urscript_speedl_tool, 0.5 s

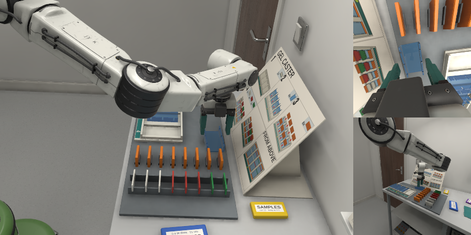R 151 646 881, 0 100 0, -100 0 -5, 70. Base. Camera 707, 3 57 82, 100 -5 0

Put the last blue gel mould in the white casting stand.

speedl(in_tool([-0.003, 0.002, 0.039, 0.00, 0.00, 0.01]), a=5)
rq_move(66)
set_base([0.000, 0.000, 0.000])
